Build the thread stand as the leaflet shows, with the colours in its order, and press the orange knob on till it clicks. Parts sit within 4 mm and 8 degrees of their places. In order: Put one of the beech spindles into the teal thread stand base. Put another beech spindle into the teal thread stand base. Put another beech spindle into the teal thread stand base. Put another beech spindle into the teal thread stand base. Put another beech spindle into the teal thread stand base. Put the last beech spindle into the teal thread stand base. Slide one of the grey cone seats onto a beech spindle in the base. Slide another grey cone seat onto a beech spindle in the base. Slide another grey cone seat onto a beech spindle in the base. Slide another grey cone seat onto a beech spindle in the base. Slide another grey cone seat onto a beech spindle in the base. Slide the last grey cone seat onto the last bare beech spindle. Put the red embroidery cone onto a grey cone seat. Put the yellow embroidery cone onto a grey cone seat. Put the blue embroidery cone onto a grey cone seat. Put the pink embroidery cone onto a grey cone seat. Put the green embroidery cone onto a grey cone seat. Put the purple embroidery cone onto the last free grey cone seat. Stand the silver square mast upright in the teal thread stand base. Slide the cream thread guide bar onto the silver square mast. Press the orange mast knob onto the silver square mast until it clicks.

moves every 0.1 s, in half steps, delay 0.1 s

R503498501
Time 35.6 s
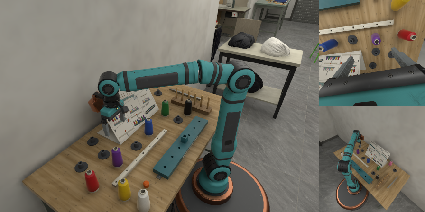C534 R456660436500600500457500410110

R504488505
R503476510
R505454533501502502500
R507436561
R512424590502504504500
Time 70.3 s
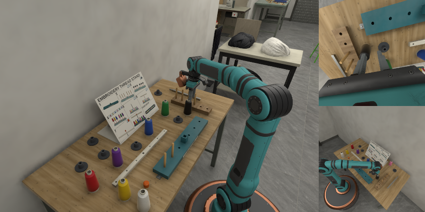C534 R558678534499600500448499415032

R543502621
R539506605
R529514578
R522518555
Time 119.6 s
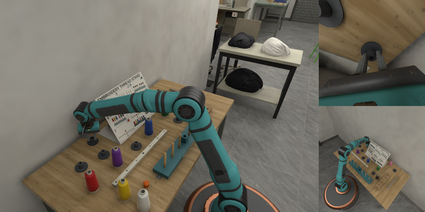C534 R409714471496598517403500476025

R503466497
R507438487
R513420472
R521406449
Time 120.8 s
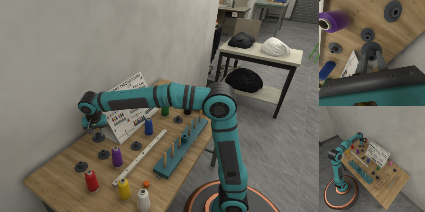C534 R430685447495598517403500476025

R628472455
R629474459
R631476462
R630478464
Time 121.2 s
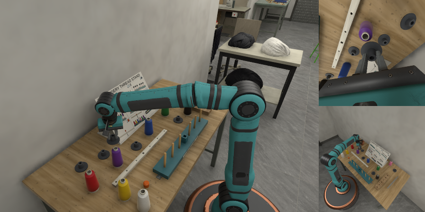C534 R449681441495598517403500476025

R632480464
R632480466
R634480467
R634480467
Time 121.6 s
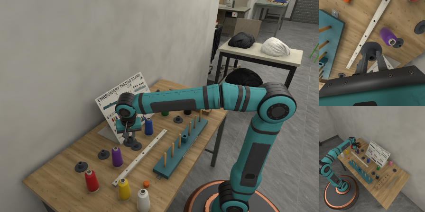C534 R474677434495598517403500476025

R632482464
R632488464
R628494465
R619506469
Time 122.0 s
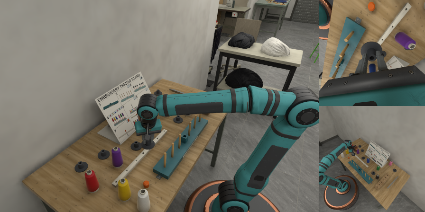C534 R497675428495598517403500476025

R601514473
R573526481
R546532489
R522528495
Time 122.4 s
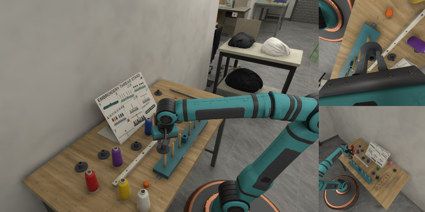C534 R512677424495598517403500476025

R509518498
hold
R502502499
hold
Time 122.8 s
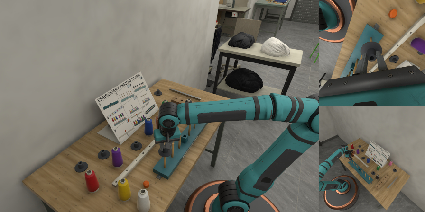C534 R515681423496598517403500476025

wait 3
R500502500
R500506498
R500510498
R502512499
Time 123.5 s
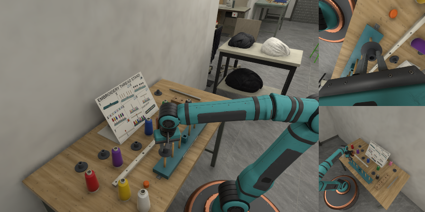C534 R515682423496598517403500476025

R502512500
R502512500
hold
hold
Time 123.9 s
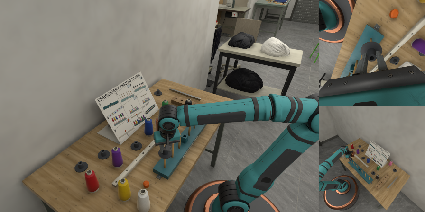C534 R515684423496598517403500476025

hold
hold
R502516499
R502536499
R502566499
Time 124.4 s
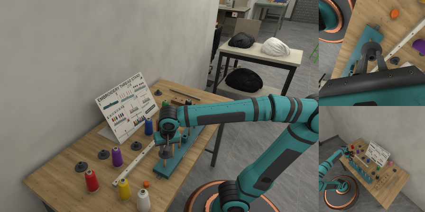C534 R515685423496598517403500476025

R500584500
R500590500
R500582500
R502562499
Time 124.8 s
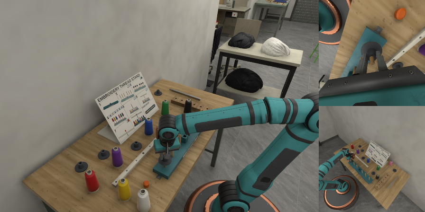C534 R515696423496598517403500476025

R502542499502500500517
hold
R502506499
hold
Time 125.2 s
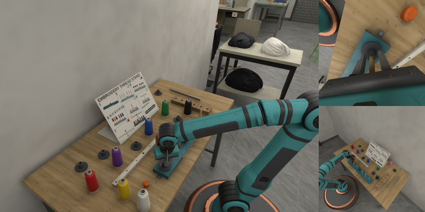C534 R515707423496598518403500476042

hold
hold
hold
R502482500
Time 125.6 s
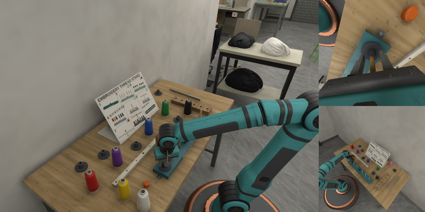C534 R515707423496598518403500476042

R502464500
R500436498
R500418498
R500406498
